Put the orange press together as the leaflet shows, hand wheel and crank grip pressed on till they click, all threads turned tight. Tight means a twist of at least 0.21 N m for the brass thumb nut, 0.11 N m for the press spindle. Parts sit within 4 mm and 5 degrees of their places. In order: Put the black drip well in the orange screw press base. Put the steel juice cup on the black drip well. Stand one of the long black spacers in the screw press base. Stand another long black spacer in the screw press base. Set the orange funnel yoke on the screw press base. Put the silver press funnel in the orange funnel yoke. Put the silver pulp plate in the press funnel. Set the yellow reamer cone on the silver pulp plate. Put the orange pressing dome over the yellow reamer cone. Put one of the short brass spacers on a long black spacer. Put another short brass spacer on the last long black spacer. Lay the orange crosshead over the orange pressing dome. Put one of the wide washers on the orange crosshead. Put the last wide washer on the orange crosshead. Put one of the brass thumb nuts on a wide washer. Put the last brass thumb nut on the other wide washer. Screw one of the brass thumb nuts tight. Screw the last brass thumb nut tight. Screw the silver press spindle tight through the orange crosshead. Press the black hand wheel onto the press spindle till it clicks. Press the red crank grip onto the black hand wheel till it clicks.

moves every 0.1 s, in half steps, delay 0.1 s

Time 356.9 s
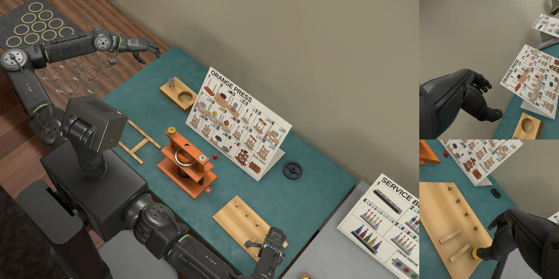C559 R575883373499600501544500590029t512511604i513568605m506537563r491534555l482533550e532790301 L459810527542590509412543481048t512491605i517430606m503430606r489430602l477428592e350780483

hold
R503512492500502498500
hold
hold
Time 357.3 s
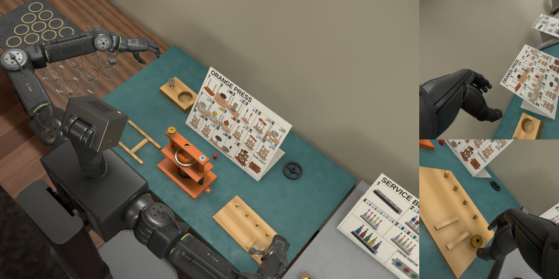C559 R578889370500600500546500589029t512511604i513568605m506537563r491534555l482533550e534791304 L459810527542590509412543481048t512491605i517430606m503430606r489430602l477428592e350779483

hold
hold
hold
hold
R494500503
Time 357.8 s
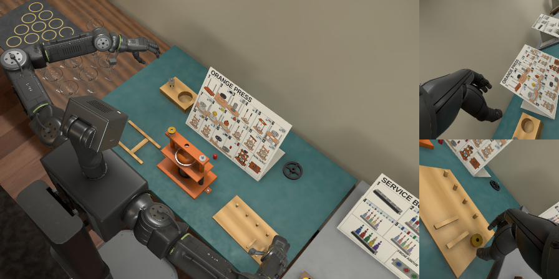C559 R578889369500600500547500588029t512511604i513568605m506537563r491534555l482533550e534791304 L459810527542590509412543481048t512491605i517430606m503430606r489430602l477428592e350779483

R492498505
hold
hold
hold
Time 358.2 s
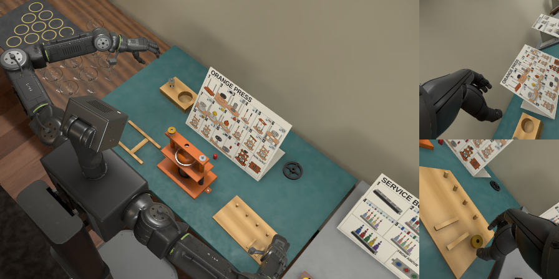C559 R578889370500600500547500588029t512511604i513568605m506537563r491534555l482533550e534791304 L459810527542590509412543481048t512491605i517430606m503430606r489430602l477428592e350779483

hold
hold
R496512498t500501500i500499500
R494524499
R494536499
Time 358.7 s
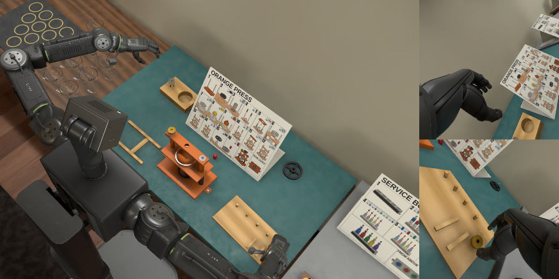C559 R578889370500600500547500588029t512511604i513568605m506537563r491534555l482533550e534791304 L459810527542590509412543481048t512491605i517430606m503430606r489430602l477428592e350779483

R496542498
R498542500
R496538498500498500500
R496526498
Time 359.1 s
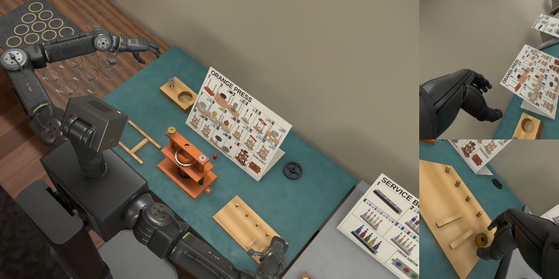C559 R578894370500600500547500588028t512512604i513567605m506537563r491534555l482533550e535794307 L459810527542590509412543481048t512491605i517430606m503430606r489430602l477428592e350779483

hold
hold
R500504496
hold
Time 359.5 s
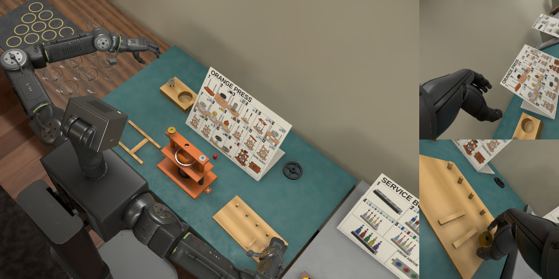C559 R577897370500600500546500589028t512512604i513567605m506537563r491534555l482533550e535797307 L459810527542590509412543481048t512491605i517430606m503430606r489430602l477428592e350779483

hold
hold
Rt500503500i500497500
Rt500505500i500495500
Ri500495500
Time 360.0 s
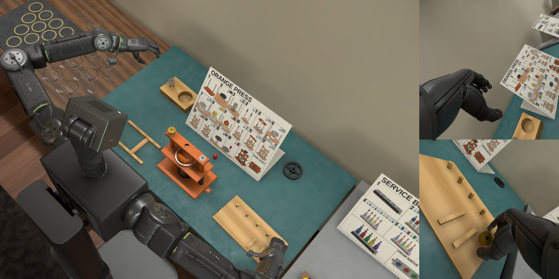C559 R578897370500600500546500589027t512512604i513566605m506537563r491534555l482533550e535797307 L459810527542590509412543481048t512491605i517430606m503430606r489430602l477428592e350779483

Rt500504500i500495500
Rt500504500i500495500
Rt500504500i500495500
Rt500504500i500495500
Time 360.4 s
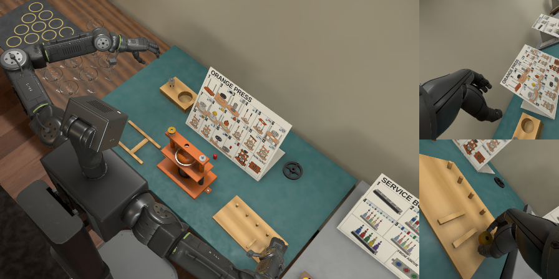C559 R578897370500600500546500589018t513517604i513560605m506537563r491534555l482533550e535797307 L459810527542590509412543481048t512491605i517430606m503430606r489430602l477428592e350779483

Rt500504500i500495500
Rt500502499i500497499
Rt501506498i501493498m500500499r500500499l500500499
Rt501511498i502489497m500500497r500500497l501500498
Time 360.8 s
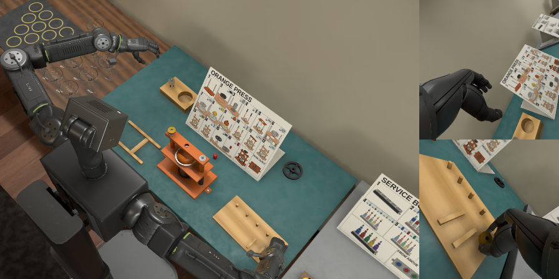C559 R578897370500600500546500589015t513519604i512557605m506537563r491534555l482533550e535797307 L459810527542590509412543481048t512491605i517430606m503430606r489430602l477428592e350779483

Rt501512497i502489497
Rt501512498i502489497m500500497l501501498
Rt501512497i501488497m500500497r500500498l501500498
Rr500500498l500500498
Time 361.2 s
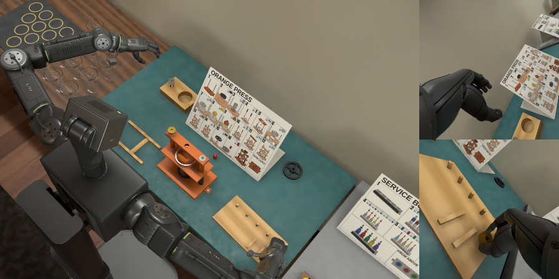C559 R578897370500600500546500589013t513520604i513556605m506537559r492534553l483533547e535797307 L459810527542590509412543481048t512491605i517430606m503430606r489430602l477428592e350779483

Rm500500497r500500498l500500498
hold
Rm500500497r500500498l500500498
hold
hold
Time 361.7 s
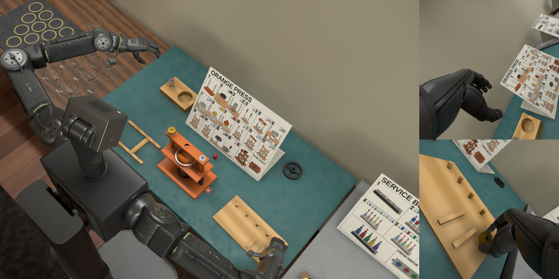C559 R578897370500600500546500589013t513521604i512556605m506537555r492534550l482533545e535797307 L459810527542590509412543481048t512491605i517430606m503430606r489430602l477428592e350779483

Rm500501498r500501498l500501499
hold
R499502494
hold
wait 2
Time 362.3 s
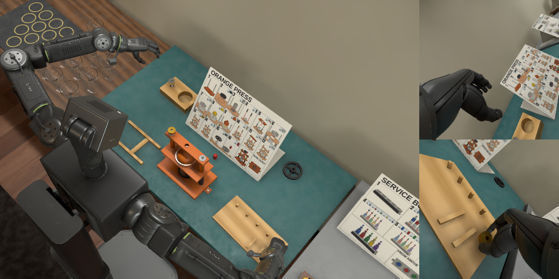C559 R578897370500600500546500589014t513521604i512556605m506538553r492535548l482534543e535797307 L459810527542590509412543481048t512491605i517430606m503430606r489430602l477428592e350779483

hold
R498484496
R496462496
R485434507500492498500
R468414521500484498500
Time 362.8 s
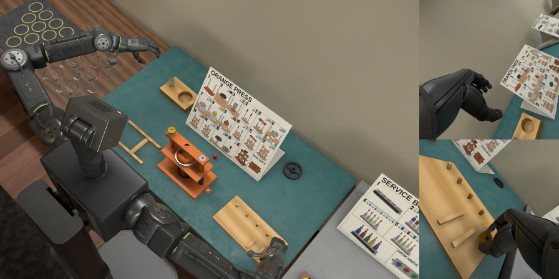C559 R578896370500600500546500589014t513521604i512556605m506538553r492535548l482534543e535796307 L459810527542590509412543481048t512491605i517430606m503430606r489430602l477428592e350779483

R449402537500474498500
R436394552500468500500
R427392564500466500500
R422394573500466500500
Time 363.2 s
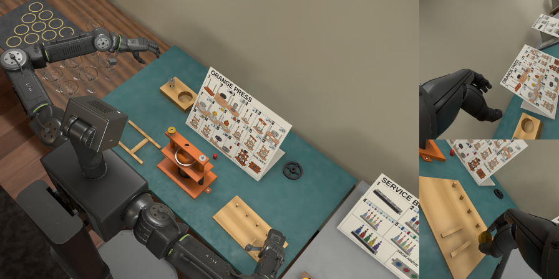C559 R573882374501600500536500593014t513521604i512556605m506538553r492535548l482534543e532789301 L459810527542590509412543481048t512491605i517430606m503430606r489430602l477428592e350779483

R419400581500468500500t499511497r500501499l500501499
R417408589500472500500
R418416597500478500500
R421422603500482500500e552516568
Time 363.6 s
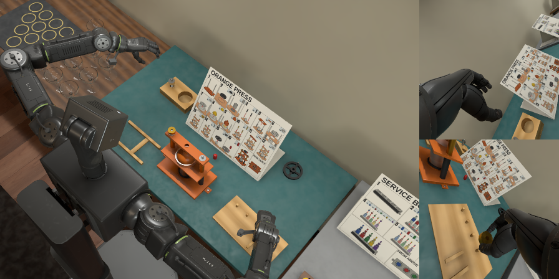C559 R561866386501600500520500598014t512520604i512556605m506538553r492535547l482535542e530786299 L459810527542590509412543481048t512491605i517430606m503430606r489430602l477428592e350779483

R421428607500484500500t502512498r500501500e560516585
R421428607500484500500
R421426603502484500500
R418422599502482500500
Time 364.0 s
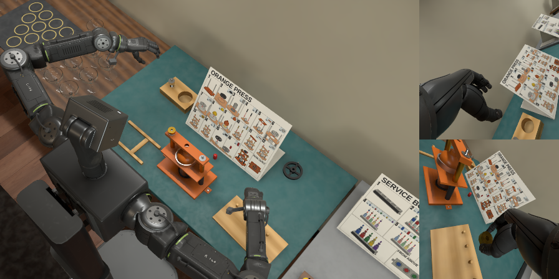C559 R550855403501600500511500599014t512520604i512556605m506538553r492536547l482535542e535788305 L459810527542590509412543481048t512491605i517430606m503430606r489430602l477428592e350779483

R416418594502480500500
R413414588500478500500
R413408580500476500500
R410408576500474500500e543478623
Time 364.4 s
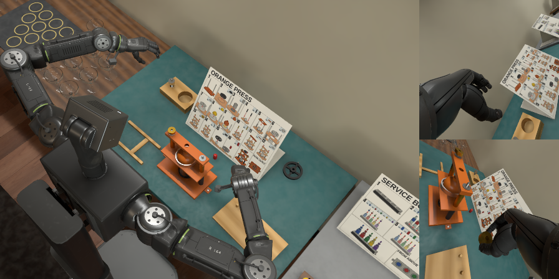C559 R538842418501600500502500600014t512520605i512556605m506538553r492536547l482535542e542787317 L459810527542590509412543481048t512491605i517430606m503430606r489430602l477428592e350779483

R404424578502470500500e537478629
R397448581502466500500e530482640
R394486579502464500500e524496644
R400520573502466500500
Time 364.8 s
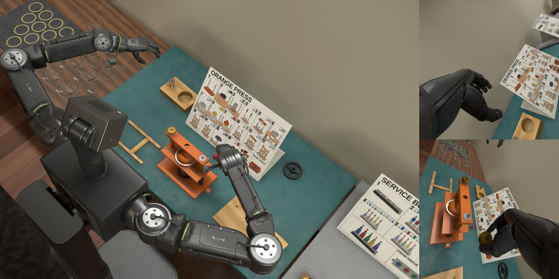C559 R524830431502600501487499599014t512520605i512556605m506538553r492536547l482535542e547784332 L459810527542590509412543481048t512491605i517430606m503430606r489430602l477428592e350779483

R424544555502474500500
R451554532500482500500
R473544512
R486528501
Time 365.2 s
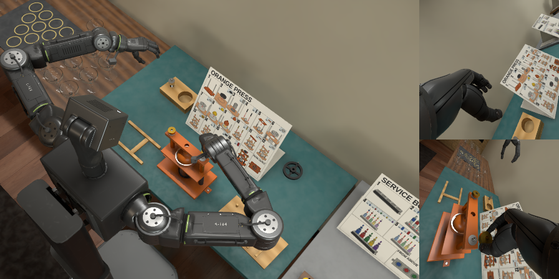C559 R512834441502600501472499596014t512520605i512556605m506538553r492536547l482535542e549785347 L459810528542590509412543481048t512491605i517430606m503430606r489430602l477428592e350780483

R494514497
hold
hold
hold
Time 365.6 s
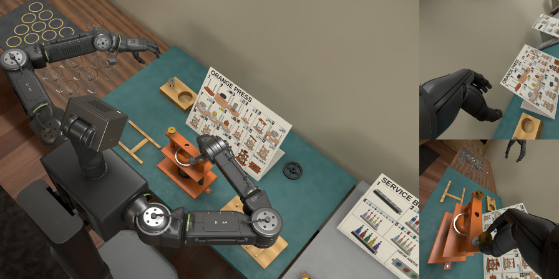C559 R511837441502600501470500595014t512520605i512556605m506538553r492536547l482535542e549787349 L459810527542590509412543481048t512491605i517430606m503430606r489430602l477428592e350780483

hold
R497504494
R496506494500500502500
R495508492
R495510492498502502500
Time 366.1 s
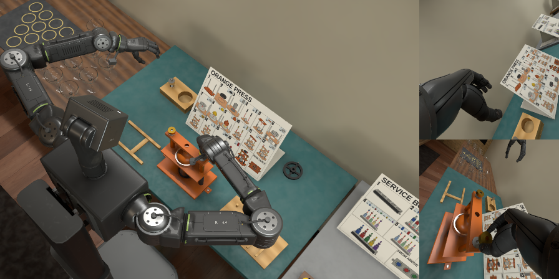C559 R510837441501600501470499595014t512520605i512556605m506538553r492536547l482535542e549787349 L459810527542590509412543481048t512491605i517430606m503430606r489430602l477428592e350780483

R496512494
R496510496
R496510498
R498508500
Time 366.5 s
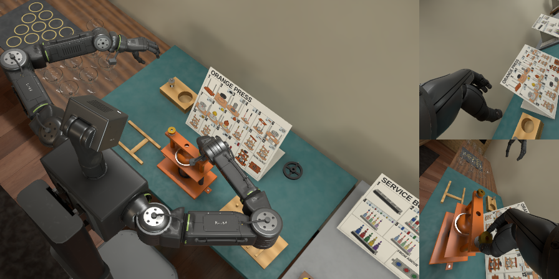C559 R510839441500600500471500596014t512520605i512556605m506538553r492536547l482535542e549788349 L459810527542590509412543481048t512491605i517430606m503430606r489430602l477428592e350780483

R498508500
R498508498
R498510496
R497514494
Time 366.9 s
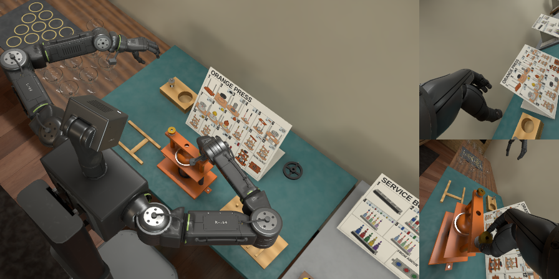C559 R510840442500600500471500596014t512520605i512556605m506538553r492536547l482535542e549788349 L459810527542590509412543481048t512491605i517430606m503430606r489430602l477428592e350780483

R498516496
R496518496
R496516496
hold
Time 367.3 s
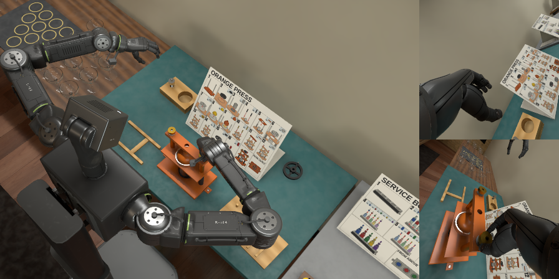C559 R510842442500600500471500596014t512520605i512555605m506538553r492536547l482535542e549789349 L459810527542590509412543481048t512491605i517430606m503430606r489430602l477428592e350780483

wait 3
Rt501507499i501494499
R496502496t500501500i500499500
Rt500499500i500501500
Rt500499500i500502500
Rt500498500i500502500
Rt500498500i500503500
Rt500496500i500505500m500499503r500500501l500500502
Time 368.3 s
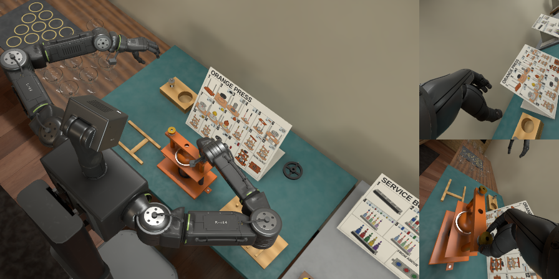C559 R510842442500600500471500596018t512517605i512558606m506538553r492536547l482535542e549790349 L459810527542590509412543481048t512491605i517430606m503430606r489430602l477428592e350780483

Rt501498500m500500505r500498505l500499502
Rt501500500m500500505r500499504l501498505
Rm499500505r500497504l500499503
Rm499499504r500499504l501498503
